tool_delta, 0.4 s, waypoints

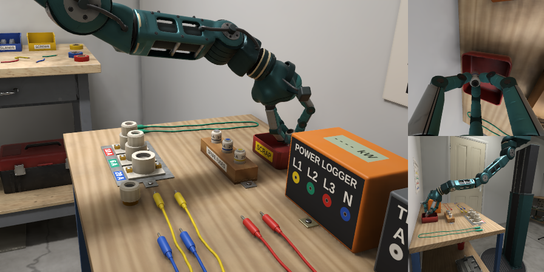R 187 288 784, 37 91 17, -93 36 10, 16, tips 0 -18 151, 13 8 152, -13 8 152. Base. Camera 347, 1 36 93, 100 -3 0

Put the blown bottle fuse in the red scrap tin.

R503503512500500500486t500501500i499499500m501499500 B500500500
